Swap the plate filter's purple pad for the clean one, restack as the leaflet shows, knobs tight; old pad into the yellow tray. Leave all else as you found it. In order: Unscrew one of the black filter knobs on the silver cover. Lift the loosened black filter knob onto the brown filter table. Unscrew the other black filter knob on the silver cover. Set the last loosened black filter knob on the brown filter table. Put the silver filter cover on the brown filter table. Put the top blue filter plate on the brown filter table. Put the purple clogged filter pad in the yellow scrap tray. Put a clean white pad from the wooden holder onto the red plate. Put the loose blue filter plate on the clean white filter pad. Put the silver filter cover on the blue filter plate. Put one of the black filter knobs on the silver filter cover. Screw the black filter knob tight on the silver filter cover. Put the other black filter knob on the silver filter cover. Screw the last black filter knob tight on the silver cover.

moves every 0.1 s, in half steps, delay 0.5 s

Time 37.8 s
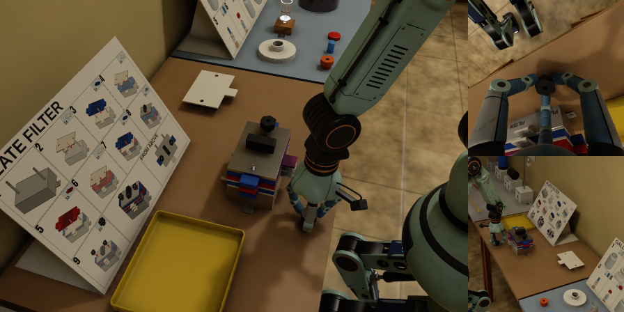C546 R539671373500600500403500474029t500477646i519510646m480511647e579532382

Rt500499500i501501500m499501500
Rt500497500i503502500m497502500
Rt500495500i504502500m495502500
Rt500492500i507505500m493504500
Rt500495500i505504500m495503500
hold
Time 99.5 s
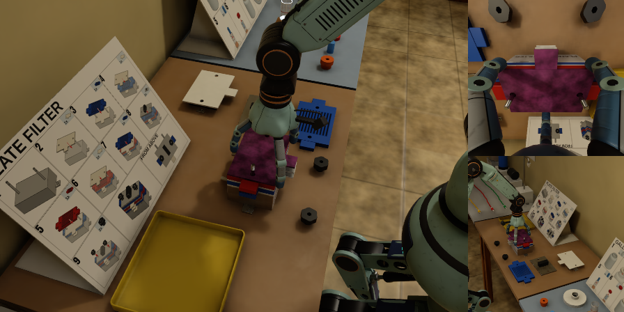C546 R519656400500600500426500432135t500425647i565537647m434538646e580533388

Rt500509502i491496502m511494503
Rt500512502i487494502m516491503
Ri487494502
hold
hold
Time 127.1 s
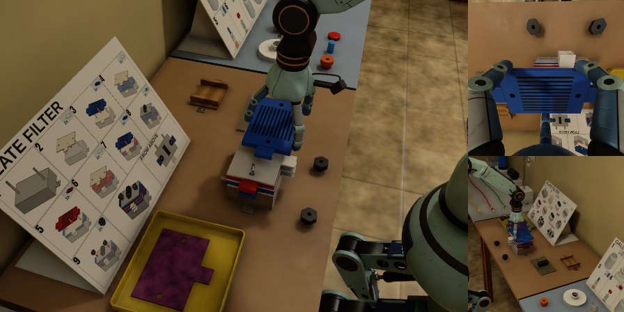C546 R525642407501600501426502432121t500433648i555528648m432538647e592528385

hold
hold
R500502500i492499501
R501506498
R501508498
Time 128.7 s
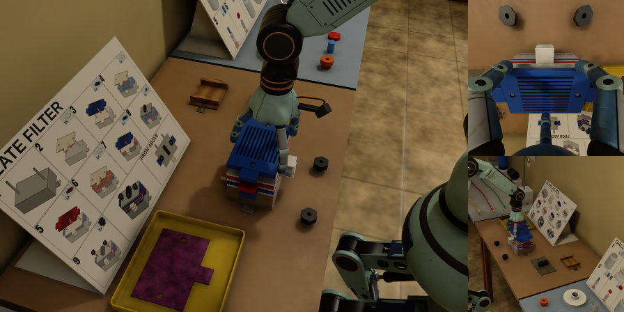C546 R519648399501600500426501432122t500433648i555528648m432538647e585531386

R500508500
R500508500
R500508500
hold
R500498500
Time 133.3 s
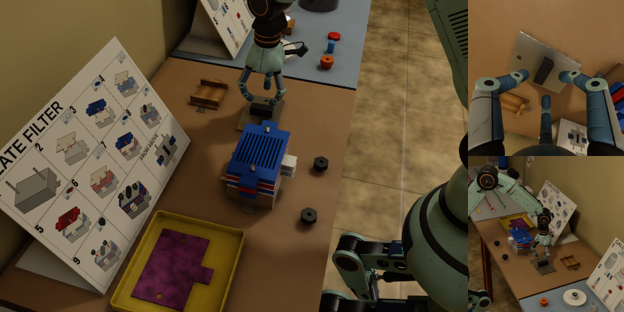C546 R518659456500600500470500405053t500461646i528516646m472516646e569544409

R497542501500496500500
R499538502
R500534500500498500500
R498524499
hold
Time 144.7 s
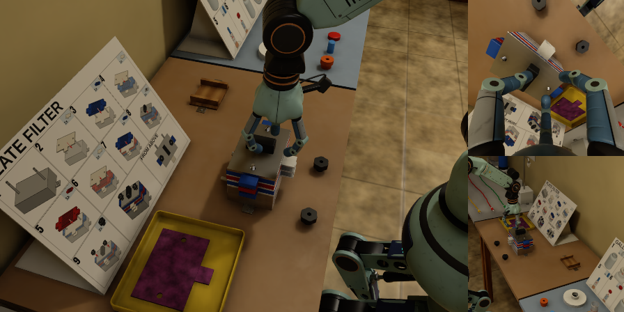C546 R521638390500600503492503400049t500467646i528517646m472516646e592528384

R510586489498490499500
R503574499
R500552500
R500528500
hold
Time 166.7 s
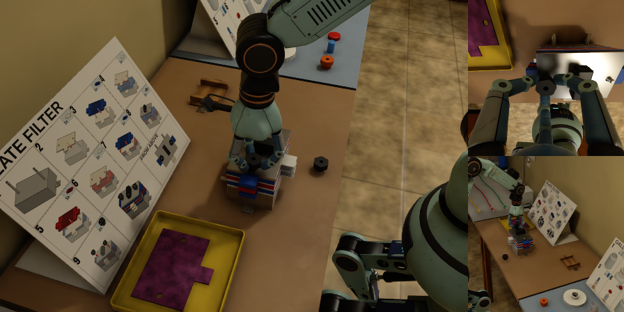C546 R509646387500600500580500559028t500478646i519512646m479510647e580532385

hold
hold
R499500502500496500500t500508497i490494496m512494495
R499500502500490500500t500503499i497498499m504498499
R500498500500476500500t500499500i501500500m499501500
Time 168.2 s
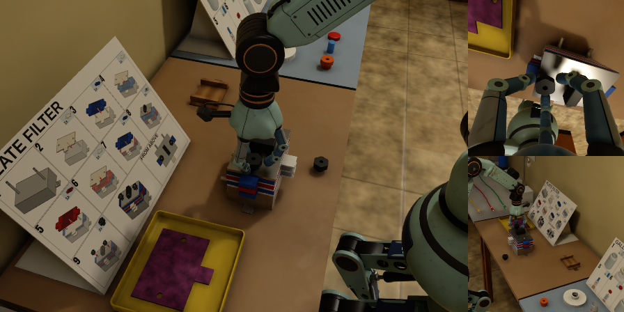C546 R510645387500600500540500591039t500473646i523514647m475513647e580532385

R500500500500384500500
R500500500500382500500
R500500500500382500500
R498500499501382498500
R500500500501384498500
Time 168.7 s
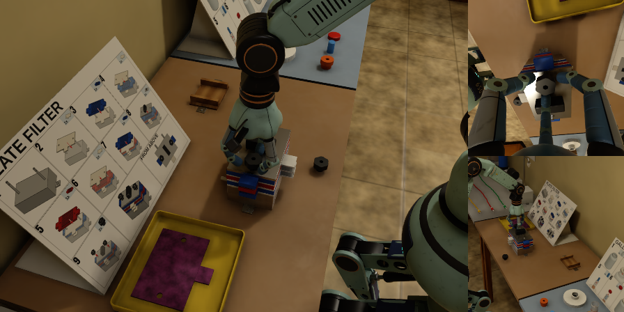C546 R510645387500600500435500576041t500472646i525514647m475514646e580532385

R500500500500382500500
R500500500500382500500
R500500500500382500500
R500500500500384500500
R500500500502384501500
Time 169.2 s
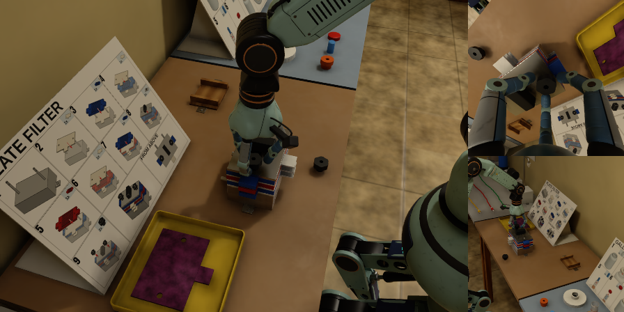C546 R509645387500600500403500475041t500472646i525514647m475514646e580532385

R500500500502382501500
R500500500501384498500
R500500500501390498500t500504500i495497500m504498500
R500500500500414500500
R500500500500448500500t500504500
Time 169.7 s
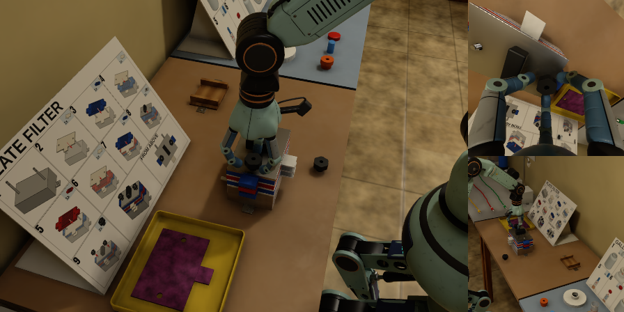C546 R509645387500600500480500402041t500472646i525514647m475514646e580532385

R500500500500478500500t500504500i495497500m504498500
R500500500500498500500t500504500i500500499m500501500
R500500500500514500500t500504500i500500499m499500500
R500500500500524500500t500501499i495497498m503498499
R500500500500536500500t500505497i489494496m509495496
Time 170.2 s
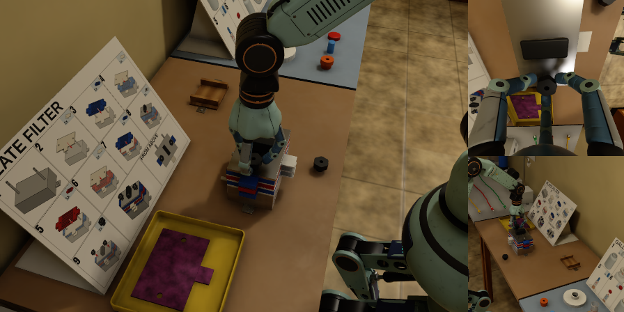C546 R509645387500600500568500426034t500475646i521512647m478513646e580532385

R500500500500552500500t500509496i484491494m514492494
R500500500499576502500t500510496i484492493m514492494
R500500500499596502500i484493493
R498500499500606500500
R498500499500608500500m513492494
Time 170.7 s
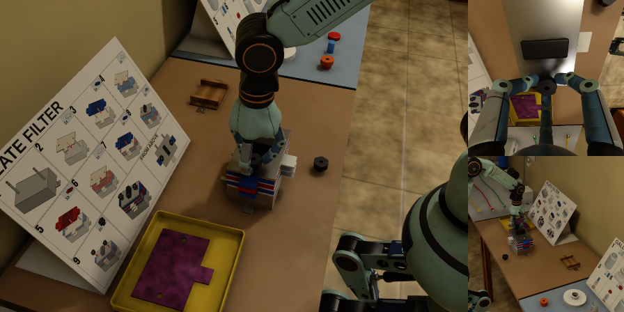C546 R509645387500600500562500422031t500478646i521511647m478512647e580532385

R497500501500606500500
R497500501500608500500
R497500501500610500500
R497500501499608502500
R497500501499608502500
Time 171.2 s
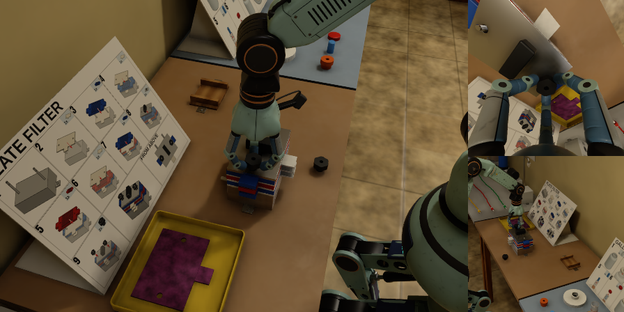C546 R510646387500600500484500401029t500478646i520510647m480512646e580532385

R497500501500608500500t500510496i483495493m512492494
R497500501500608500500
R497500501499608502500
R499500502499606502500
R499500504500608500500
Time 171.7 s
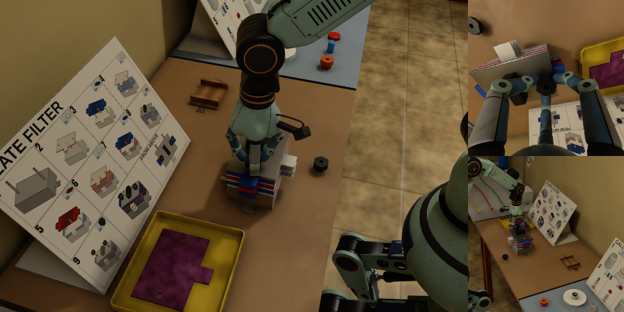C546 R510646387500600500407500463029t500478646i520510647m480511646e580532385

R499500504500608500500
R499500502500606500500
R499500502500608500500
R499500502502608501500
R499500502502608501500
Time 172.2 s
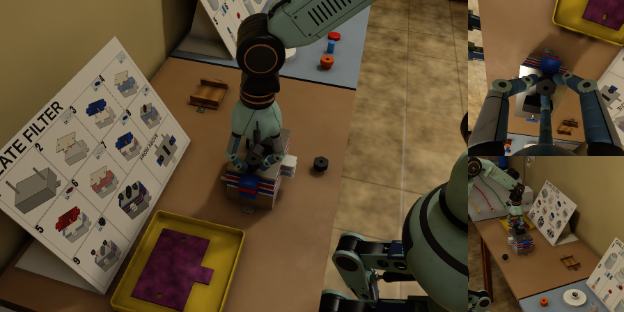C546 R510646387500600500420500560029t500478646i520510646m480511646e580532385

R501500503500606500500
R501500503499608502500i486494494m514494494
R499500502500608500500
R500500500500608500500
R500500500500600500500
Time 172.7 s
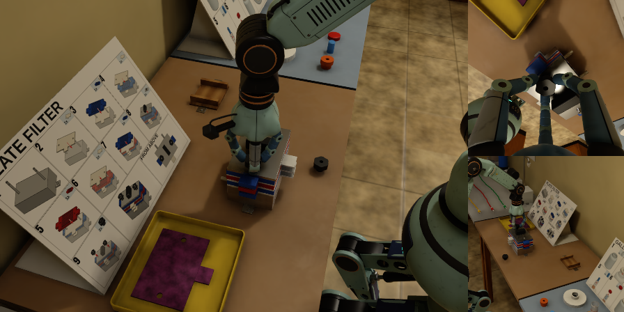C546 R509646387500600500510500599029t500478646i519510646m479510646e580532385

R502500501500562500500
hold
Rt500509496i488495495m512495495
R500500500t500507497i490496496m510496496
Rt500505498i492497497m508497497
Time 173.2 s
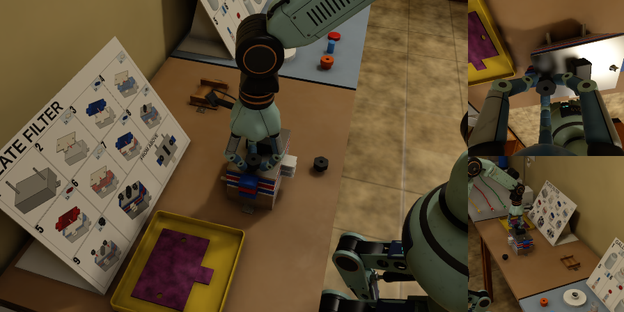C546 R509646387500600500590500543029t500478646i519511647m479511646e580532385

R500500500500496500500t500502499i497499499m503499499
R500500500500492500500t500499500i501500500m499500500
R500500500500478500500t500497500i503501500m498501500
R500500500500458500500t500495500i504502500m496502500
R500500500500428500500m497502500
R500500500500400500500i503502500m499502500
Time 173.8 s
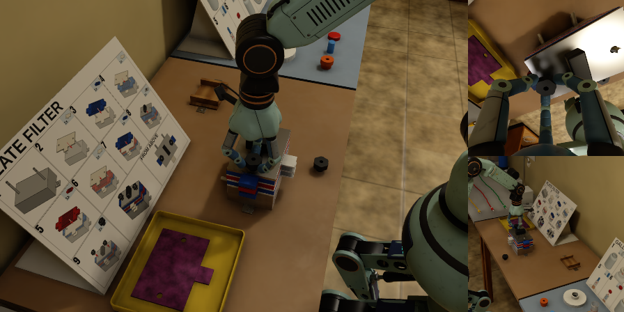C546 R509646387500600500596500527029t500478646i519511647m479511646e580532385

R500500500500388500500
R500500500500388500500
R500500500500388500500t500499500
R500500500500388500500
R500500500500388500500
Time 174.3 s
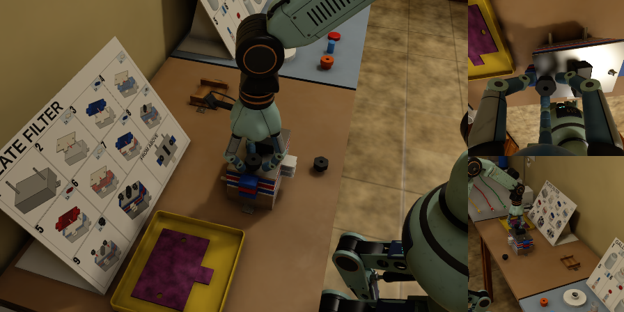C546 R509646387500600500576500565039t500473646i523513647m475513646e580532385

R499500502501388498500
R499500502501388498500
R500500500500388500500
R500500500500388500500
R500502500500386500500m499501500
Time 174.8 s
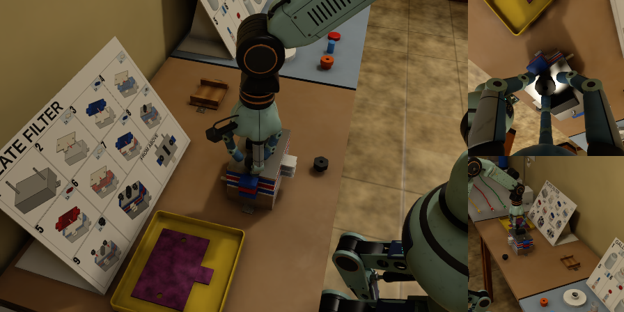C546 R509646387500600500478500598041t500471646i524514647m475514646e580532385

R500502500500388500500
R500500500500388500500
R500498500503386499500
R500500500503386499500
R500500500500388500500
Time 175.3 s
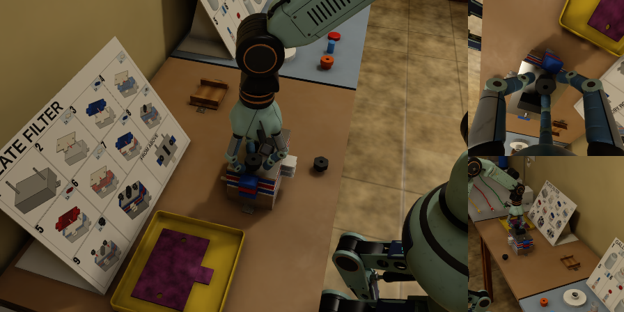C546 R509646387500600500404500527040t500471646i524514647m476514646e580532385

R500500500500394500500t500504500i495497499m504498500
R500500500500420500500
R500500500500450500500i495497500
R500500500500478500500t500504500i500501500m504498500
R500500500500498500500t500504500i501500500m504498500
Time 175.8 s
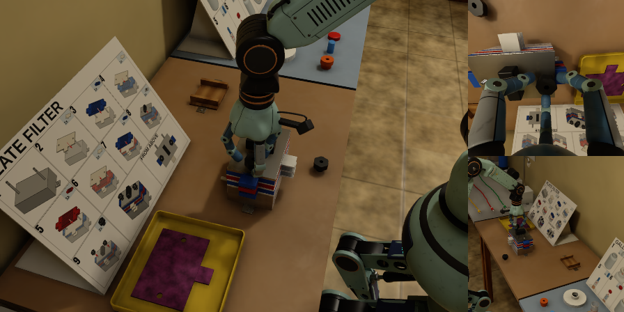C546 R509646387500600500431500428041t500471646i524514647m475514646e580532385

R500500500500512500500m504498500
R500500500500524500500t500501500i497498499m502499499
R500500500500538500500t500504498i492495497m506496497
R500500500500552500500t500507497i487493495m509493495
R500500500500576500500i489494496
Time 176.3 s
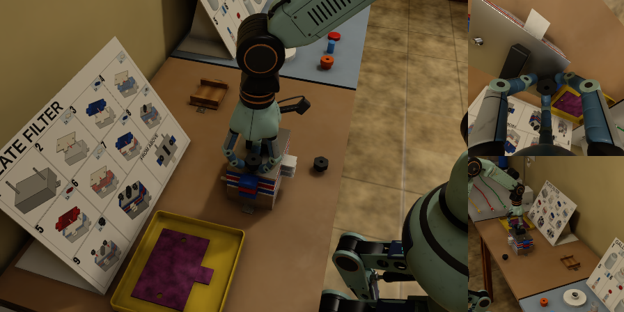C546 R509646387500600500476500403033t500476646i522513647m479512646e580532385

R500500500500598500500i490495496m507493496
R500500500500608500500t500507497i490495496m508493496
R500500500500612500500t500508496i488494495m509493495
R500500500499612502500t500510496i487494495m511493495
R500500500499610502500i487493494m512492494
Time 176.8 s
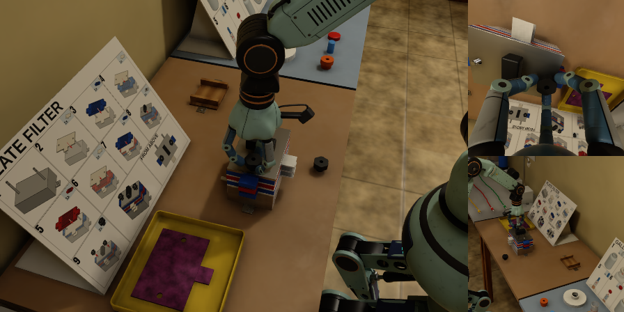C546 R509646387500600500444500417030t500478646i521512646m481512646e580532385

R500500500499610502500
R497500501500610500500
R497500501498610499500
R498500499499610502500
R500500500499612502500
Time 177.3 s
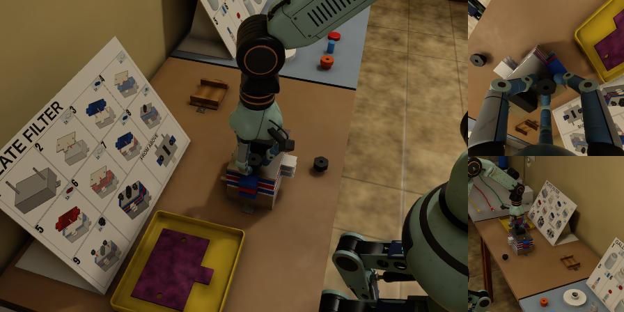C546 R510646387500600500400500506029t500477646i520511646m481511646e580532385

R497500501499610502500
R497500501500610500500
R497500501500610500500
R497500501500610500500
R497500501501610503500i490493495
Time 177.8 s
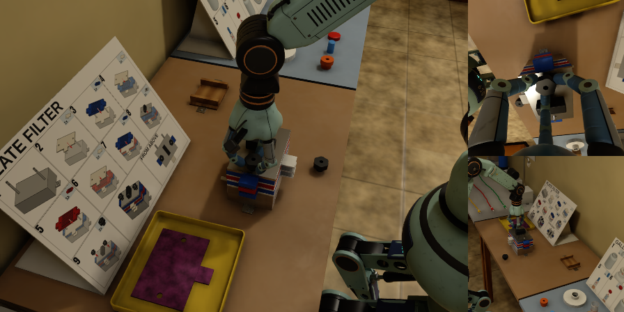C546 R510646387500600500456500590029t500477646i520511646m481510646e580532385

R497500501501610503500
R497500501500602500500
R497500501500564500500
hold
R499500502500504500500
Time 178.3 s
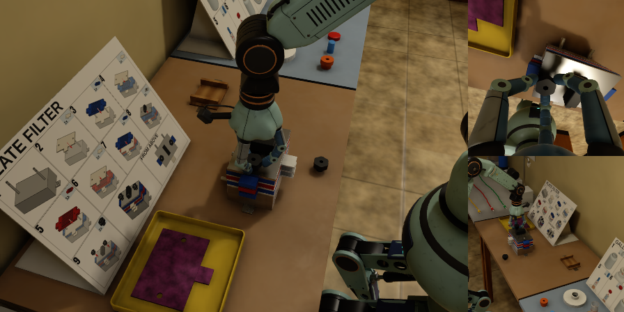C546 R510646387500600500557500582029t500477646i519511646m480510646e580532385

R499500504500500500500
Rt500508497i492494497m509494496
R499500502500496500500t500503499i497498499m503498499
R499500502500490500500t500499500i501501500m499501500
R499500502502476501500t500497500i503501500m497502500
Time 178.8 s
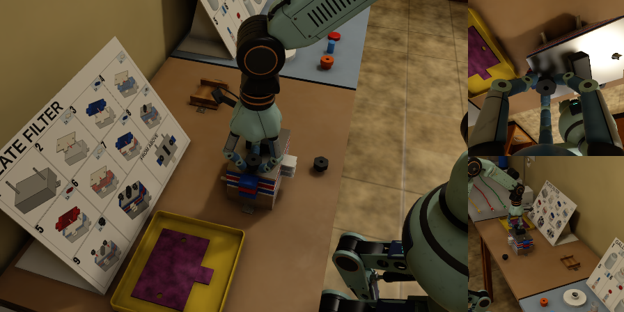C546 R510646387500600500593500536029t500478646i520511646m480510646e580532385

R499500502502458501500t500496500i504502500m497502500
R499500502500430500500i503501500
R500500500501404498500i502501500
R500500500501396498500
R500500500500396500500t500499500m500501500
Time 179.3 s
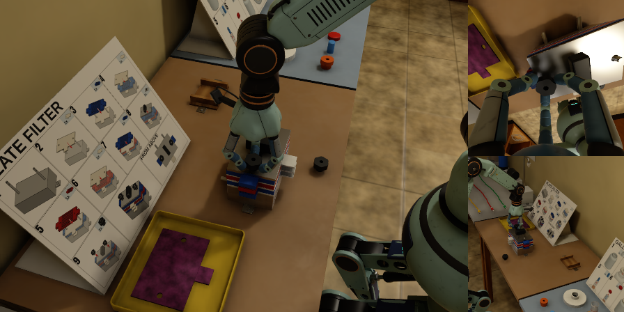C546 R509646387500600500591500540032t500476646i520512646m478511646e580532385

R500500500500396500500i501501500m499501500
R500500500500394500500t500499500
R500500500500394500500m499501500
R500500500501394498500
R500500500501394498500
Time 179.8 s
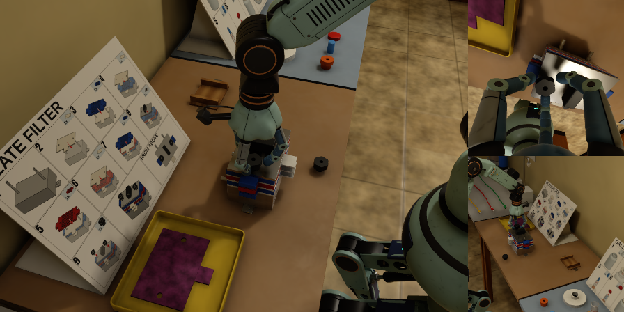C546 R509646387500600500536500593038t500473646i524514646m476513646e580532385

R500500500500396500500
R500500500500394500500
R500500500500394500500m499502500
R500500500500396500500m500501500
R500500500501400498500
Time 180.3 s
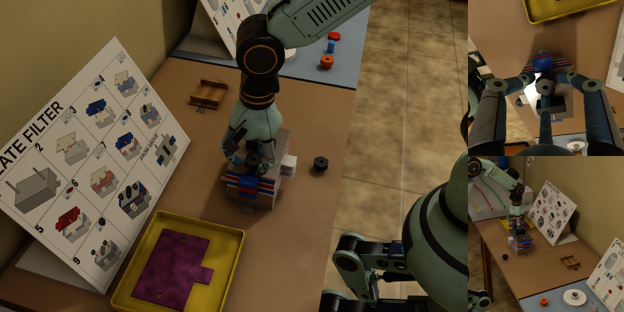C546 R509646387500600500440500580040t500472646i525514646m475513646e580532385

R500500500501422498500
R500500500500450500500t500504500i496498500m503498500
R500500500500476500500
Rt500504500i496498500m503498500
Rt500504500i496497500m503498500
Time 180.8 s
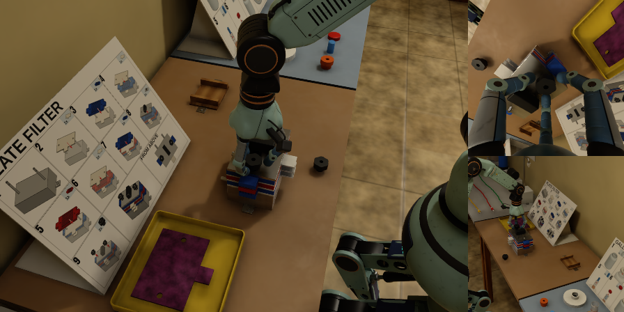C546 R509646387500600500400500492041t500472646i525514646m475515646e580532385

R500500500500500500500t500504500i500499500m503498500
Rt500499500m503498500
Ri501500500m504498501
Rt500502499i498499499m500499500
Rt500513496i485492494m512493494
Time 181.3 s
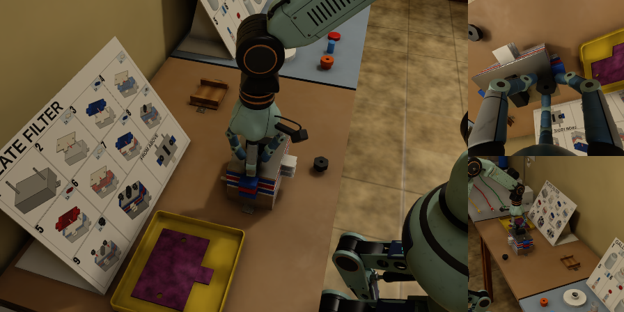C546 R509646387500600500408500461034t500476646i522513647m478513646e580532385

Rt500521492i476486487m522487487
R500500500500502500500t500520491i476486486m523487486
R500500500500508500500
R500500500500520500500i476486486m522486486
R500500500500540500500t500519490i475486485m523486485
R498500499500560500500t500520490
R498500499499582502500i474486485m524485485
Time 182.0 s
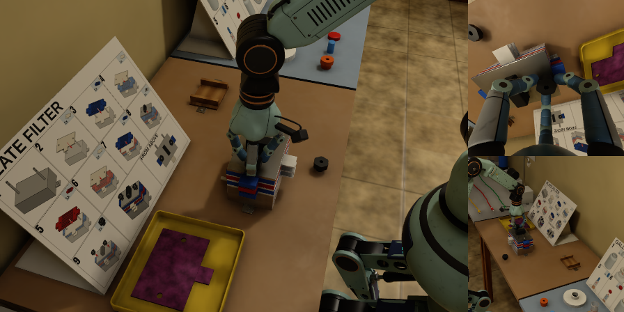C546 R510646387500600500408500461028t500478646i520512646m482511646e580532385

R498500499499598502500t500522489i472485483m525484484
R498500499500592500500t500525487i469484480m528483481
R497500501500574500500t500526486i468483478m529482479
R497500501499568502500
R497500501501566503500
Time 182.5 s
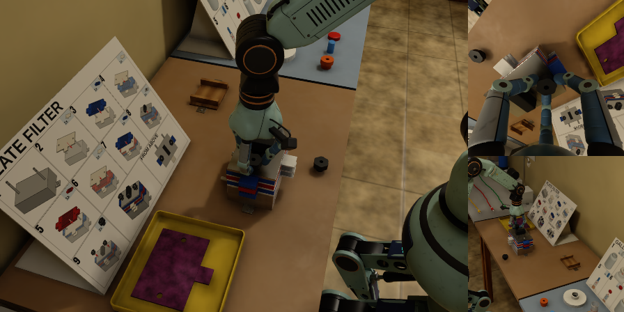C546 R510646387501600500400501497028t500478646i520511646m482511646e580532385

R497500501502566501500
R497500501500566500500
R496500501499568502500
R496500501499568502500i467485479m527480480
R496500501499568502500
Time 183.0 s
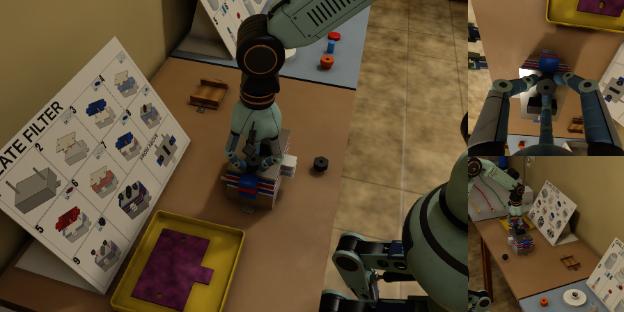C546 R510646387500600500427500568027t500479646i520511646m483511646e580532385

R496500501500566500500i466487478m526479480
R495500502502548501500
R495500502502532501500
R497500503500526500500t500526485i465488478m525477480
R497500503499524502500
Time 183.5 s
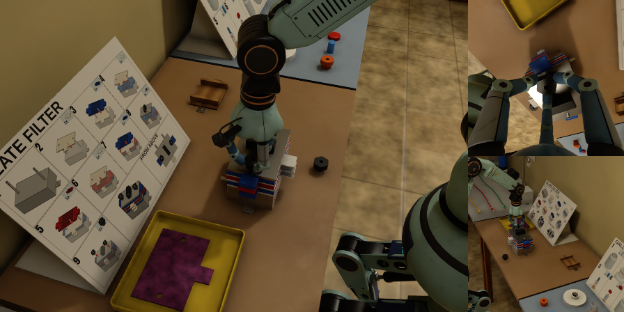C546 R510646387500600500481501598027t500479646i521509646m484513646e580532385

R497500503501524503500i464489478
R497498503502524501500
R497498503500524500500i464490478m524476480
R499500502500498500500
hold
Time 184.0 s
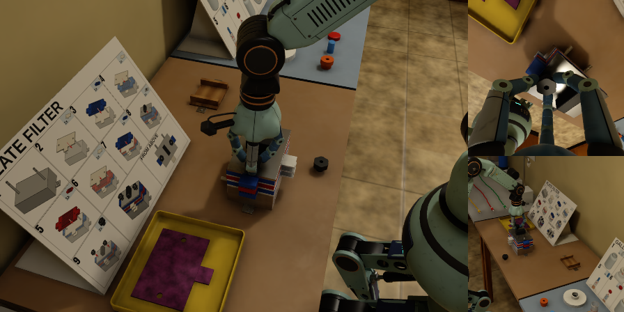C546 R510646387501600500517500599027t500478646i521509646m484513646e580532385

hold
hold
Ri464490478m524475480
Rt500522488i468490482m522479483
Rt500510496i486496495m510491495
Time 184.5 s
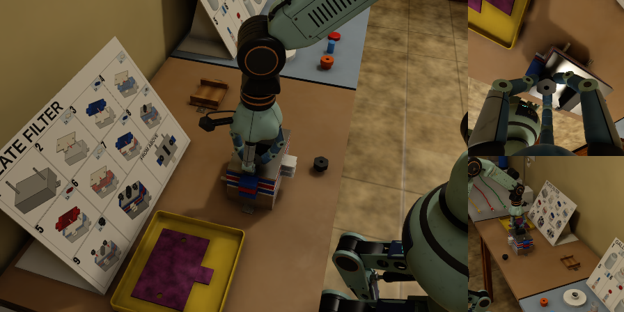C546 R510646387500600500526500597027t500479646i520510646m483513646e580532385

Rt500499500i501500500m500501500
Rt500497500i502501500m498501500
Rt500496500i504503500m496502500
Rt500492500i506505500m491503500
Rt500492500i505505500m491503500
Rt500495500m494502500
Ri501502500m498500500
R501484498
R502464501500498500500t500499500i501501500m498500500
R521462512500474500500
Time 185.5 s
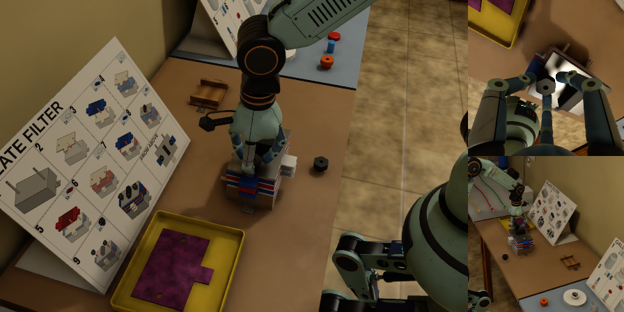C546 R510646387500600500526500597041t500471646i526513646m477515646e580532385

R547472528500444500500
R570484540500420500500
R583494547501404498500
R589500549501396498500
R589500549501396498500
